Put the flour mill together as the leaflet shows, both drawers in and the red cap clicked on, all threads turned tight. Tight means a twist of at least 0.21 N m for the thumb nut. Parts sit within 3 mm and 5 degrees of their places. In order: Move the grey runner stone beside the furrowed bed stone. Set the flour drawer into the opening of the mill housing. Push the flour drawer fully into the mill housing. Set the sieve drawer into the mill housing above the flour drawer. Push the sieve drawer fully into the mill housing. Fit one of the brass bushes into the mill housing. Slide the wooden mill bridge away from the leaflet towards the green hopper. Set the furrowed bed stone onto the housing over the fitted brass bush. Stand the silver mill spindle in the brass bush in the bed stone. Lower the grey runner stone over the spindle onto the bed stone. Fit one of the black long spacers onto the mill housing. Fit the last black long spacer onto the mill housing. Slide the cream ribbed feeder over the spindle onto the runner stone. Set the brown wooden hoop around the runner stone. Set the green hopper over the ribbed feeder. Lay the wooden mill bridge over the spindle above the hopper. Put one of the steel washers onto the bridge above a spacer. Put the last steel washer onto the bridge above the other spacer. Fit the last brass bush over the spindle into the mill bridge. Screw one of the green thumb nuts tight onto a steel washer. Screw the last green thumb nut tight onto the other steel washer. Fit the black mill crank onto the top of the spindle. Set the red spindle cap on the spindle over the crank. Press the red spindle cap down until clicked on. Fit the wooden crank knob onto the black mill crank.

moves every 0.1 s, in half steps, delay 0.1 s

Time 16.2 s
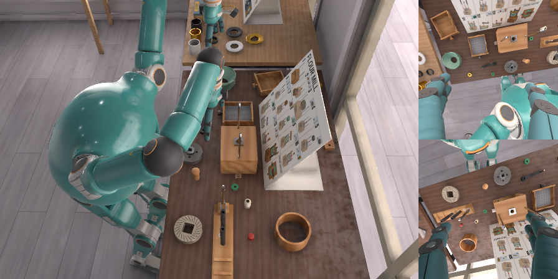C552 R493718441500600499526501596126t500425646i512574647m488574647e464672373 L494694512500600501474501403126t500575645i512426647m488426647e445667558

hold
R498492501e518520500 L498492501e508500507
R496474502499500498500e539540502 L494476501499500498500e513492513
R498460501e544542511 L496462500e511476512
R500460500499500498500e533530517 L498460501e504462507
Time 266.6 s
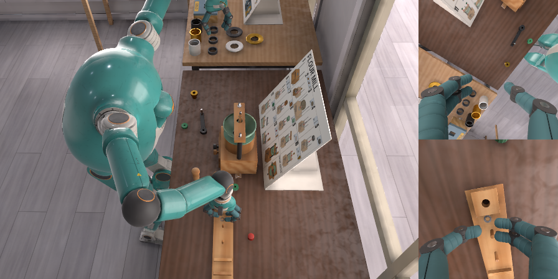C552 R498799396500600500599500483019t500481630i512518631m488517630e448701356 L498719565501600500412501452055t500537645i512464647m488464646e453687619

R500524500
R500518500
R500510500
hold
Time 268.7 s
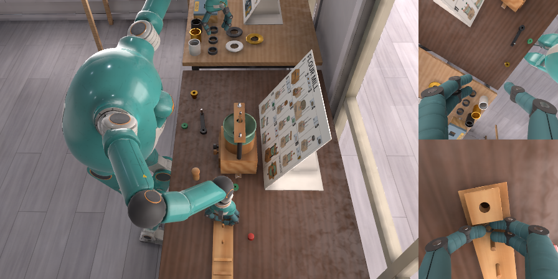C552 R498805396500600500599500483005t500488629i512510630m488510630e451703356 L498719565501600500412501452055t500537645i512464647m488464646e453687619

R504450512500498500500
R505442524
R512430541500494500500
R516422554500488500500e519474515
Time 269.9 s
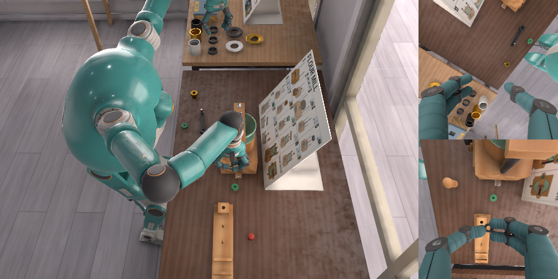C552 R507758425500600500600500507005t500488630i512510630m488510630e462688367 L498719565501600500412501452055t500537645i512464647m488464646e453688619

R521422568500484500500e541466551
R523430571500486500500e540462556
R523452571500488500500
R521480563500490500500
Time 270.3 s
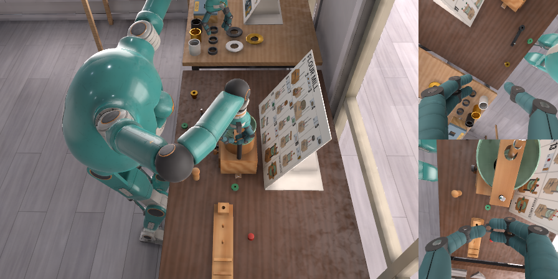C552 R512742440500600500598500519005t500488630i512510630m488510630e470681377 L498719565501600500412501452055t500537645i512464647m488464646e453688619

R515506542
R508520521
R503518505
hold
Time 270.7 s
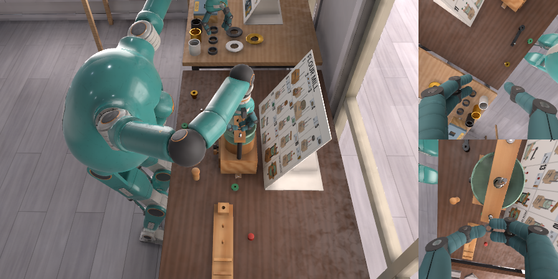C552 R515741450500600500597500523005t500488630i512510630m488510630e477680385 L498719565501600500412501452055t500537645i512464647m488464646e453688619

R500500500
hold
hold
R502508499
R503516501
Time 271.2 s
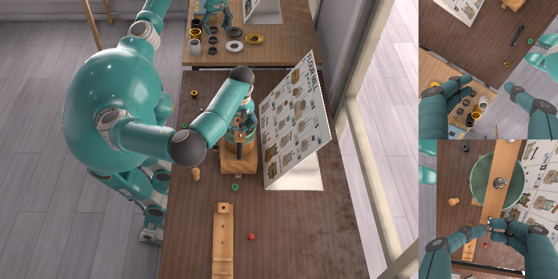C552 R515742450500600500597500523005t500488630i512510630m488510630e477680385 L498719565501600500412501452055t500537645i512464647m488464646e453688619

R503520501503500501500
R504520500
R502516499
R500514500
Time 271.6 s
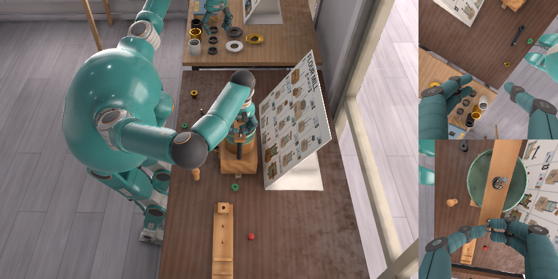C552 R516746450500600501597500523005t500488630i512510630m488510630e478682385 L498719565501600500412501452055t500537645i512464647m488464646e453688619

R500516500
R500518500
R501516502i500498499
R501512502
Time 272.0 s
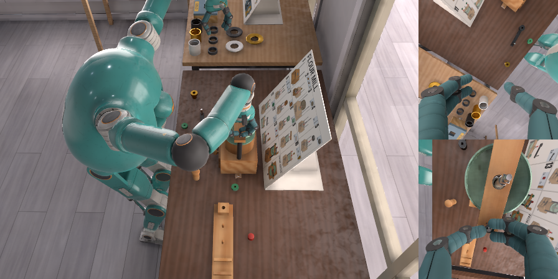C552 R516749450500600501597500523003t500488629i512508630m488509630e479684385 L498719565501600500412501452055t500537645i512464647m488464646e453688619

Rt500502499i500500501
Rm500499500
hold
hold
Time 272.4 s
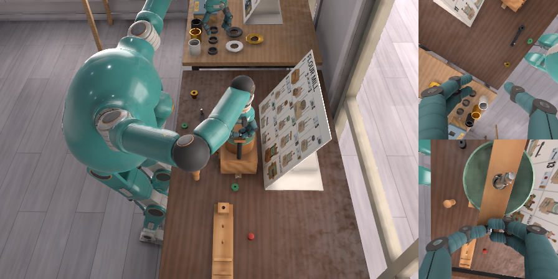C552 R516751450500600501597500523003t500488629i512507630m488509630e479684385 L498719564501600500412501452055t500537645i512464647m488464646e453688619

Rt500505497i500498498m500496498
Ri500497498
Rt500502499i500499499m500499499
Rt500499500i500502501m500501500
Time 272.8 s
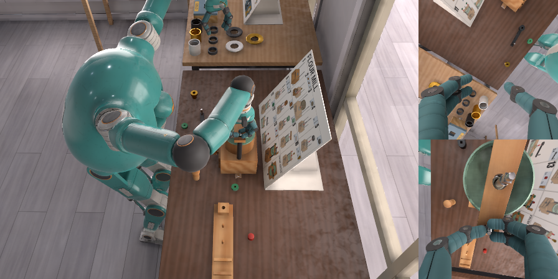C552 R516751450500600501597500523003t500488629i512507629m488509630e479684385 L498719564501600500412501452055t500537645i512464647m488464646e453688619

Rt500497500i500504501m500503500
Rt500496500i500506501m500504500
Rt500494500i500509501m500507500
Ri500508501
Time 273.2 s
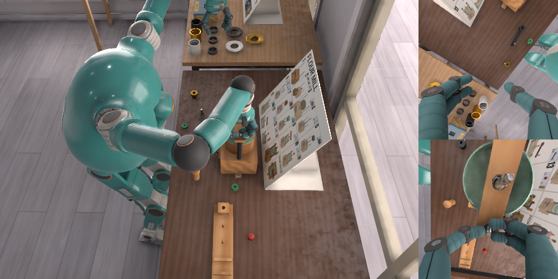C552 R516751451500600501597500523007t500486629i512509630m488511630e479684385 L498719565501600500412501452055t500537645i512464647m488464646e453688619

hold
hold
hold
hold
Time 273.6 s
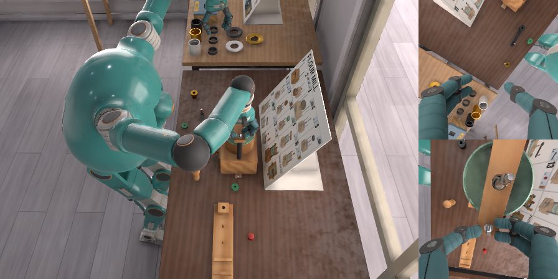C552 R516751451500600501597500523018t500481629i512517631m488517630e479684385 L498719565501600500412501452055t500537645i512464647m488464646e453688619

hold
R500478500e493482504 L509482495t500495500i500505500m500505500
R498454496 L521462492500502500500
R493430486499506498500 L540448482502508499500t500495500i500505500
R484420472500516500500 L560444472502510499500t500498500i500502500m500501500e565474456
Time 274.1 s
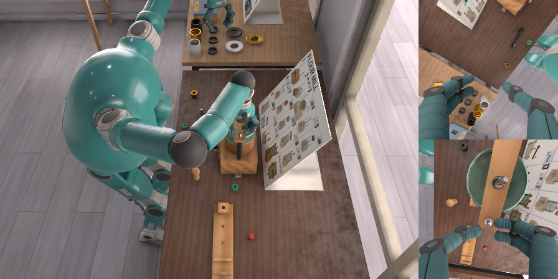C552 R515744450500600501597500522019t500481629i512517631m488517630e478681385 L501714563501600500412501453048t500533645i512468647m488468646e456687617

R473422451500530500500 L567456468502510499500t500492499i500506499m500506500
R462428434500544500500 L562474471502510499500t500498500i500502500m500501501
R458434427500550500500 L546494479t500493498i500506499m500505499e531488473
R458440427499550503500 L528508488499504498500t500503500i500499500m500499500e509486487
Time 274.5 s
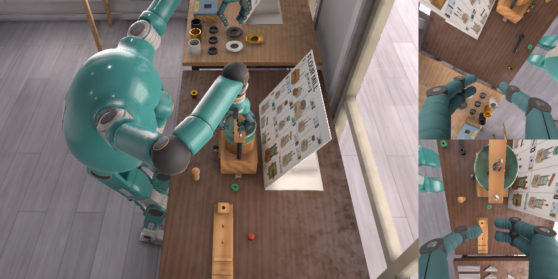C552 R509727438501600501600499497019t500481629i512517631m488517630e467676378 L514706557501600501408501460040t500528645i512472646m488471647e469682608

R461456432499542503500 L513510495499502498500
R466476441499532503500 Lt500504501
R476494456500520500500
R486506471500512500500
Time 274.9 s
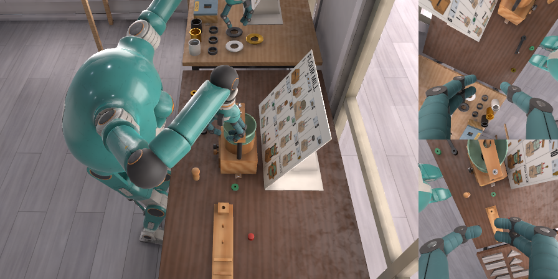C552 R501719424500600501595500468019t500481629i512517631m488517630e454676368 L517707556501600500408501461042t500530645i512471646m488471646e471681606

R493508486
hold
R500500500498500501500
hold
